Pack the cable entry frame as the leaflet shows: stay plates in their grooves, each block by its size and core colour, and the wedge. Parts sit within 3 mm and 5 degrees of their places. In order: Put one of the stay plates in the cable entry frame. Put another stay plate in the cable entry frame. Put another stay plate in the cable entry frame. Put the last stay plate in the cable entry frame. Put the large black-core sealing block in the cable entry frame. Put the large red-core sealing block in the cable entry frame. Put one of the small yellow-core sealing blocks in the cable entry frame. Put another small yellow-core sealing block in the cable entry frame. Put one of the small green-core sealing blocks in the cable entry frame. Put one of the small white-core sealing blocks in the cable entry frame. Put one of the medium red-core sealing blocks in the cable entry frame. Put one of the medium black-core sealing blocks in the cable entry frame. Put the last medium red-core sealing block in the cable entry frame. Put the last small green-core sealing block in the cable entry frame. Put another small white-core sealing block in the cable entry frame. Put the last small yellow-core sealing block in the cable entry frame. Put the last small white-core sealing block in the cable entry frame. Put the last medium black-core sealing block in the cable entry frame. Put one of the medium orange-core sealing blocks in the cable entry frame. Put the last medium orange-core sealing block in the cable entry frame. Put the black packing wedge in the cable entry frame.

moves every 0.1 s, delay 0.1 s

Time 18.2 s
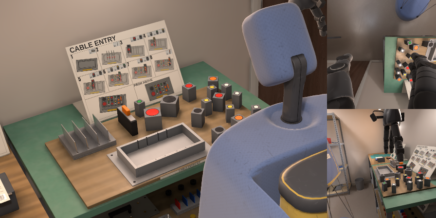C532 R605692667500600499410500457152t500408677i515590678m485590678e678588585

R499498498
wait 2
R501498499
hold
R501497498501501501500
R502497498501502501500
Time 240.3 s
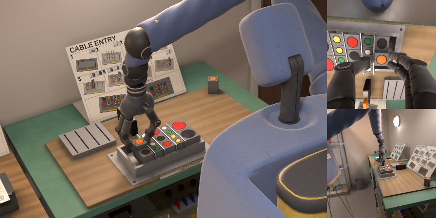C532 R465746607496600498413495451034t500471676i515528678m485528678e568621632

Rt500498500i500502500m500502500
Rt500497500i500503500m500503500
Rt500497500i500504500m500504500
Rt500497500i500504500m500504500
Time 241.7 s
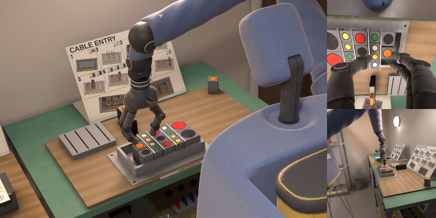C532 R471744616496600499410496456050t500463677i515535678m485535678e579620634

R529498544500507500500e532504508
R528498543500507499500e530505507
R527498543500508499500e528505506
R528499543501508499500e527506505
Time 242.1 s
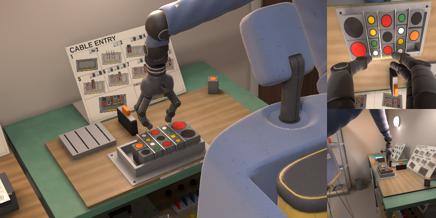C532 R483743636496600498406495466050t500463677i515535678m485536678e592622638

R528498544501507500500e526505504
R529499543501507500500e524506504
R529498543501508499500e522506504
R529499543500508499500e519507503
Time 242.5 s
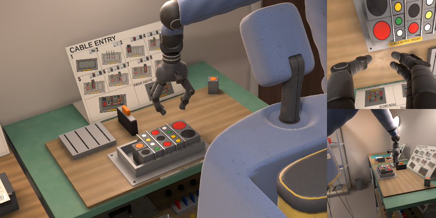C532 R497743659496600499402496479050t500463677i515535678m485536678e604624639

R527499543500507500500e517507503
R528499544501507500500e516507503
R528498544501507499500e513507503
R529498543501508499500e512507502
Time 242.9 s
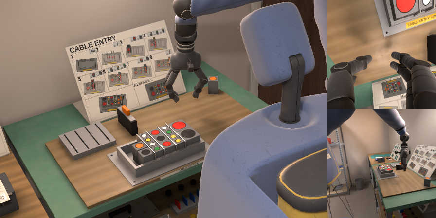C532 R508744676496600499401495488050t500463677i515535678m485536678e612626640

R528498543501508499500e509507502
R529498544501508499500e506508503
R528498544501507500500e504509504
R528498543501507500500e502509504
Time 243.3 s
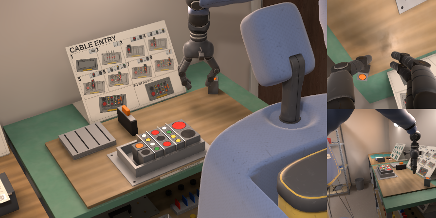C532 R520743696496600499400496500050t500463677i515535678m485536678e615628641

R527499541501507499500e498509504
R522501533501506499500e496509504
R515503523501505499500
R508501511
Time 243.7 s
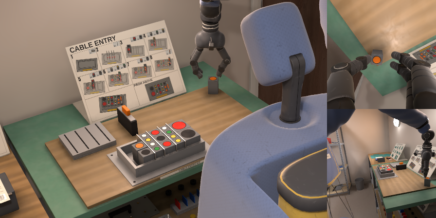C532 R531744713496600499401496510050t500463677i515535678m485536678e615631642

R502499502
R500498499501500500500
R499498498
R500499498
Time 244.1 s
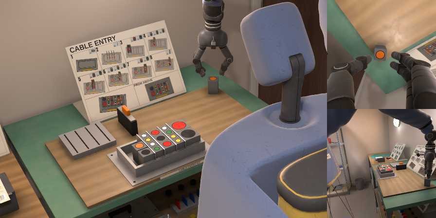C532 R532745715497600500401497511050t500463677i515535678m485536678e616631642

R501502497500501500500
R502505496500502500500
R502508496
R500511497
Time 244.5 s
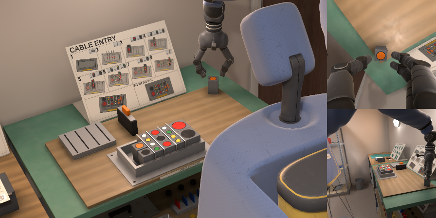C532 R533747715497600500401497513050t500463677i515535678m485536678e617633643

R499511498
R499509499
R500504499
hold
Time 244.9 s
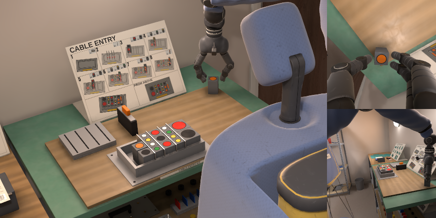C532 R533752715497600500401497513050t500463677i515535678m485536678e617636644

hold
R499498498
hold
hold
Rt500505500i500495500m500495500
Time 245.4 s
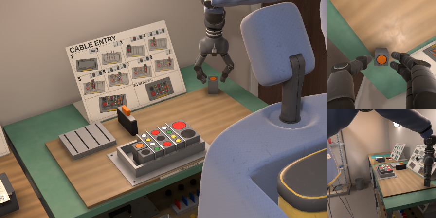C532 R533752714497600500401497513050t500463677i515535678m485535678e617636644

hold
Rt500505500i500495500m500495500
Rt500505500i500495500m500495500
Rt500505500i500495500m500495500
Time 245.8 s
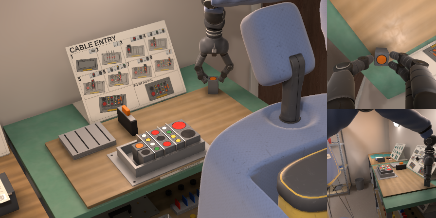C532 R533752714497600500401497513037t500469677i515529678m485529679e617635644

Rt500501500i500495500m500495500
Rt500505499i500497499m500496499
Rt500514496i500490497m500490497
Rt500523491i500484494m500484494
Rt500524490i500482494m500482494
R500497499t500525491i500481494m500481494
R500495499
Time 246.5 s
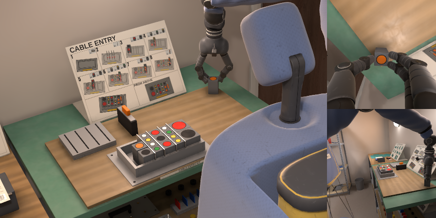C532 R533752714497600500401497513033t500472676i515528678m485527678e617635644

R499488498t500524491
R498479496e495491497
R493470490500498500500e494485495
R485462480500496500500e494481493
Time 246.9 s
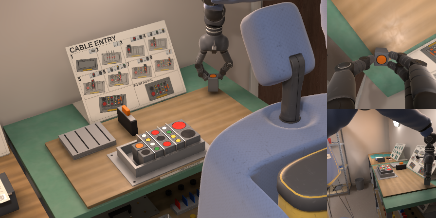C532 R532744713496600500401496511033t500472676i515527678m485527678e617631642

R477464470500494500500e492482493
R471475462500493499500e490486494
R468486458500492499500e488491496
R466493456500491500500e487494498
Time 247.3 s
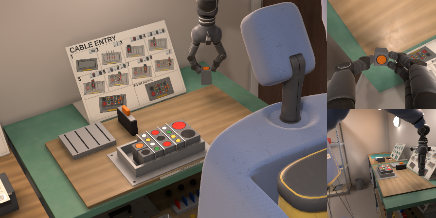C532 R521733698497600501400497501033t500472676i515527678m485527678e614623638

R466497455499492500500e486496499
R466498454499492500500e484497500
R465498454499491500500e482498500
R466499455499491500500e481498499
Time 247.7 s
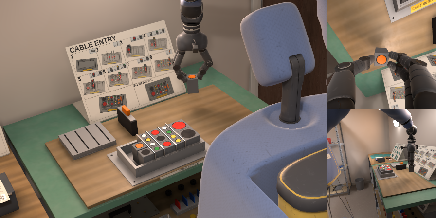C532 R506733678497600500401497488033t500472676i515527678m485527678e608620637

R466499455499492500500e479498499
R466498455500492501500e478498499
R466498455500492501500e477498499
R466499455499492500500e474499498
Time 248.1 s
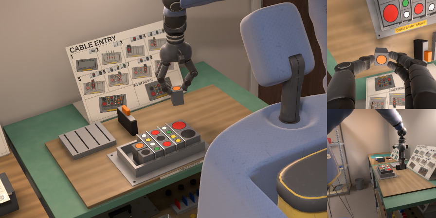C532 R492733659497600500403497476033t500472676i515527678m485527678e599617636

R465499455499491500500e471499497
R465499455500491500500e471498496
R466498455500492500500e471498496
R467498455499492500500e469499495
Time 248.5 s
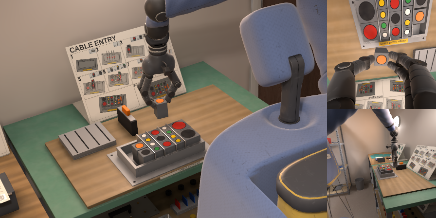C532 R477733640497600500407497464033t500472676i515527678m485527678e585615633

R467498456499492500500e469500494
R467499457500492501500e468500493
R470499461500493501500e471500493
R476498468499494500500e475501494
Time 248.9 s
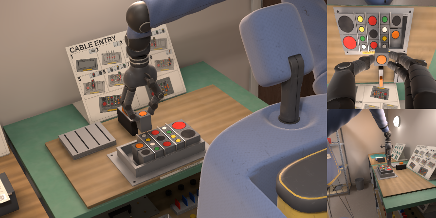C532 R465733623497600499411497454033t500472676i515527678m485527678e571614629

R484498478499496500500e484502496
R493499490
hold
hold
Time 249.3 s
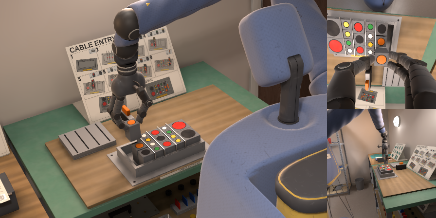C532 R460733616497600498413497450033t500472676i515527678m485527678e567614628

hold
R498502500500500501500
R496505501500500502500
R497508501
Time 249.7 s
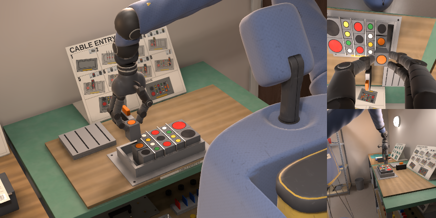C532 R459734616496600498413496450033t500472676i515527678m485527678e567615629

R499508499
R502508496
R504507494
R503508495
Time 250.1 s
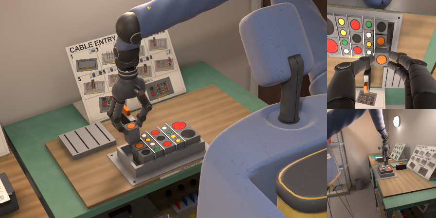C532 R459738616495600498413495450033t500472676i515527678m485527678e568618630

R501509497
R500510499
R499510499
R499510499
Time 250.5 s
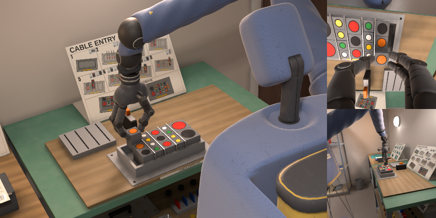C532 R460743615495600498413495450033t500472676i515527678m485527678e567621632

R500510500e496506502
R500506500
hold
hold
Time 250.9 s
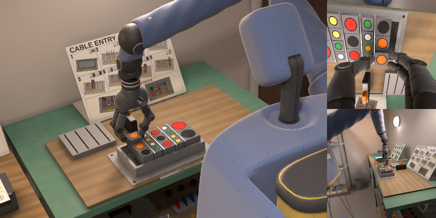C532 R460746616496600498413495450033t500472676i515527678m485527678e566622632

Rt500518494i500485496m500485496
Rt500506498i500495499m500495499
Rt500499500i500501500m500501500
Rt500498500i500502500m500502500
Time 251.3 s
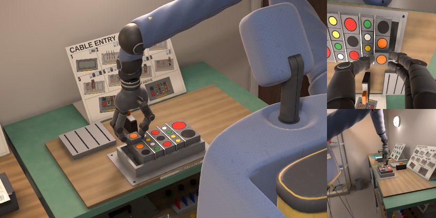C532 R460746616495600498413495450036t500470676i515528678m485528678e566622632

R500499498t500497500i500503500m500503500
Rt500497500i500504500m500504500
Rt500496500i500504500m500504500
R499499499
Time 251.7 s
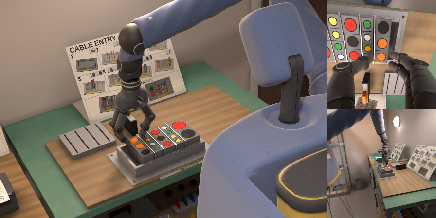C532 R460746616495600498413495450045t500465676i515533678m485533678e566622632

hold
hold
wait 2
R499490505t500508500i500491500m500491500
R497481514t500502500i500498500m500497500
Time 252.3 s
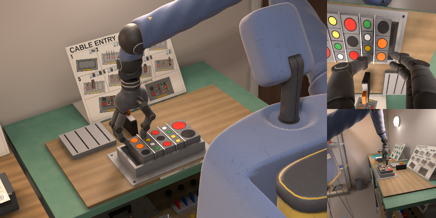C532 R460745617495600498413495450043t500467676i515532678m485532678e567621632

R493480528501500499500t500510498i500492498m500492498
R491485541501500498500t500504501i500494500m500494500e491496495
R489491549t500504501i500496500m500495500e487499495
R488495553501500499500t500503501i500497501m500497501e484503496
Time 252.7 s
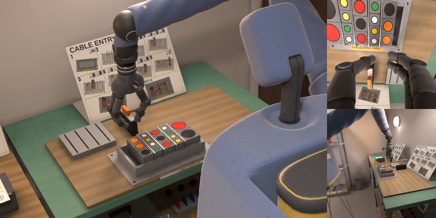C532 R456739637497600498413497450028t500474677i515525678m485524678e564619630

R489497552502500499500t500508497i500494498m500494498e480506497
R490498549502500499500t500502500i500498500m500499500e478508497
R491498539502500499500
R494499528
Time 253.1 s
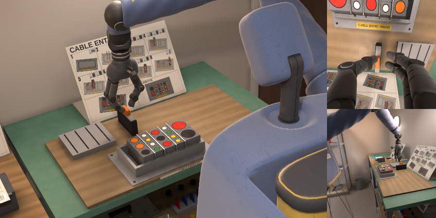C532 R451738655499600499413498450022t500477676i515522678m485522678e556621628

R497499515
hold
hold
hold
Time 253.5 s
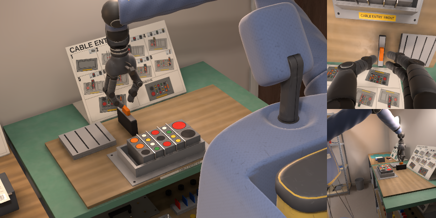C532 R451738659499600500413499450023t500476677i515522678m485522678e555622628

R500510498
R501521498
R501521498
R500512498
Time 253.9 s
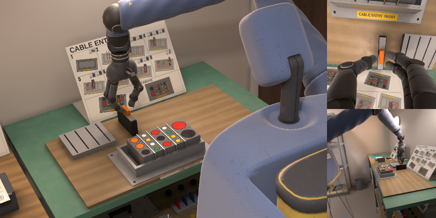C532 R451745659499600500413499450023t500476677i515522678m485522678e555626630

R500504498
hold
hold
R499499498
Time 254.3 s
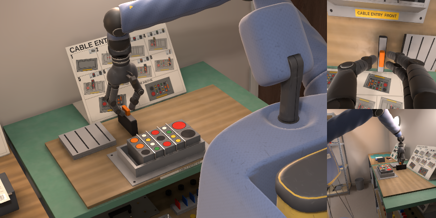C532 R451746659499600500413499450023t500476677i515522678m485522678e555627630

hold
hold
hold
R500499498t500505500i500495500m500495500
hold
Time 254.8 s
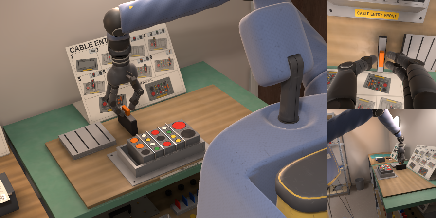C532 R451747658499600500413499450022t500477677i515521678m485521678e555627630

Rt500506500i500495500m500495500
Rt500505500i500495500m500495500
Rt500505500i500495500m500495500
Rt500500499i500499500m500498500
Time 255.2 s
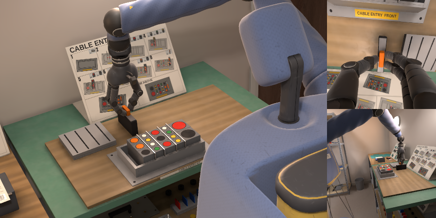C532 R451747658499600500413499450011t500483678i515516679m485516679e555627630

Rt500509496i500494497m500494497
Rt500519491i500488494m500487494
Rt500525488i500483492m500483492
Ri500483493
R499497499m500483493
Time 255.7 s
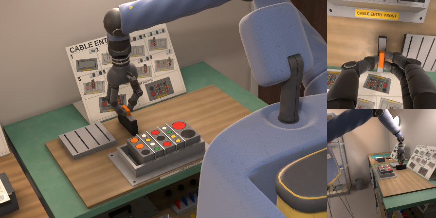C532 R451747658499600500413499450008t500485676i515515677m485515678e555627630

R499495499
R500489497e496495496
R500480496
R500471490
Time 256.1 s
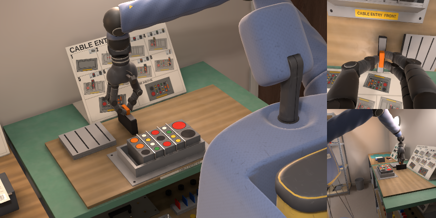C532 R451744658499600500413499450008t500485676i515515677m485515678e555624629

R502463480
R503464468
R504473458e508482493
R505484452500500500500e508486495
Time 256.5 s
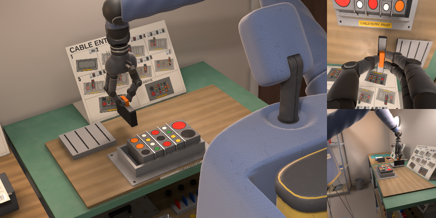C532 R453730646498600501413499450008t500485676i515515677m485515678e560615626

R504491449e507491497
R505497448500500500500e504495498
R505499447
R505498447500499500500
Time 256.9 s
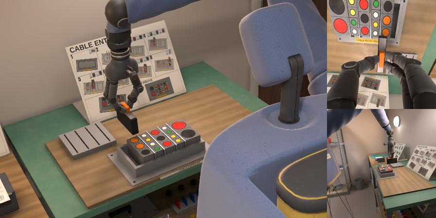C532 R455728627498600502413499450008t500485676i515515677m485515678e564611624

R505498449
R504498456500500500500e497497497
R503499466e496497497
R501499477
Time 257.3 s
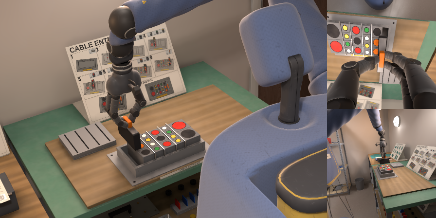C532 R458727605497600503414499450008t500485676i515515677m485515678e563609623

R500499489
hold
hold
hold
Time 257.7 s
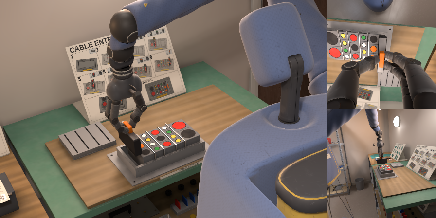C532 R458728603498600502414499450008t500485676i515515677m485515678e563609623

R499503498500500501500
R498507497500500502500
R499510497501500502500
R500510498502500502500
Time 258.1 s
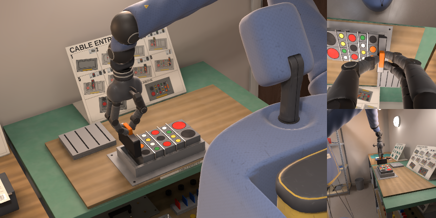C532 R457730603496600502414497450008t500485676i515515677m485515678e563611625

R502510499
R503510500
R502509499
R501506498
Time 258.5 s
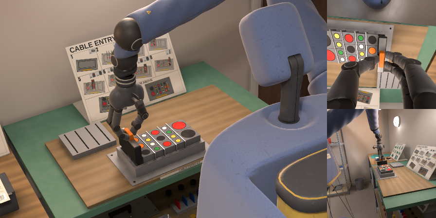C532 R458736603495600503414497449008t500485676i515515677m485515678e563614627

R501503496
R501501495
R500501497
R499502499498500499500e498503501
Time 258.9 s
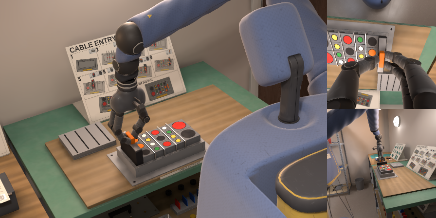C532 R459738602494600503414497449008t500485676i515515677m485515678e563615627

R497504501497500498500
R497505502497500498500
hold
R499499499t500522490m500482492
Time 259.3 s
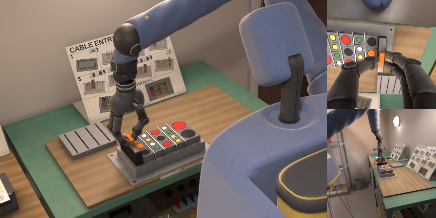C532 R458740603497600500414497450008t500485676i515515677m485515678e561617628

hold
hold
R499507498
R499514499
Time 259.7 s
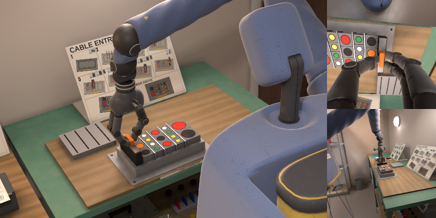C532 R458740603497600500414497450008t500485676i515515677m485515678e561618628

R499513499
R500507499
R500502498
hold
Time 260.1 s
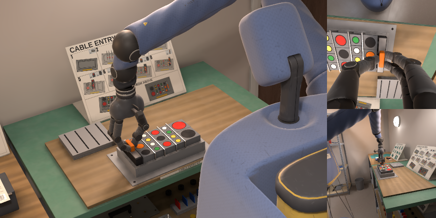C532 R458746603497600500414497450008t500485676i515515677m485515678e560621629

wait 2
R500500499t500511495i500491496m500491496
Rt500499500i500499500m500499500
Rt500499500i500501500m500501500
R499500498t500498500i500503500m500503500
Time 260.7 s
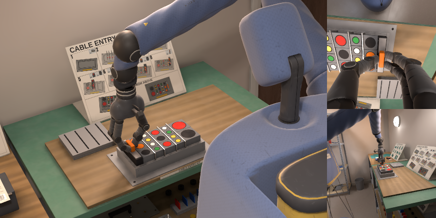C532 R458746603497600500414497450011t500483676i515516678m485516678e560621629

Rt500497500i500504500m500504500
Rt500495500i500505500m500504500
Rt500495500i500503500
Rt500497500m500502500
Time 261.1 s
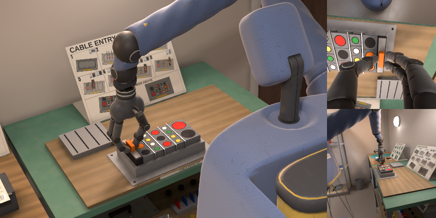C532 R458746603497600500414497450021t500477677i515521678m485520678e560621629

Rt500499500
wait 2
R500490499t500492500i500509500m500509500
R500478499t500483500i500517500m500517500e506488495
R501465497t500477500i500524500m500524500e509480491
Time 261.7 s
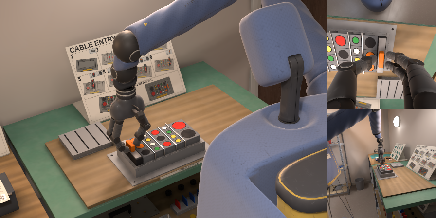C532 R458742603497600500414497450037t500469677i515529678m485529678e561618628

R504455495t500474500i500527500m500527500e513476490
R511451491t500474500i500527500m500527500e519474490
R519453486t500476500i500527500m500527500e524474491
R526459481t500475500i500526500m500523500e529477493
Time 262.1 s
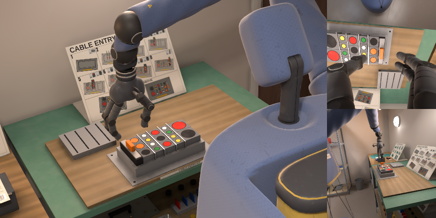C532 R463722599496600500414497450103t500437677i515562678m485562679e570606624

R532465478t500473499i500521500m500526499e531481494
R533474477t500482501i500519500m500515501e530486497
R529482479i500513500m500510500e526491499
R517491486t500496500m500506500e515496500
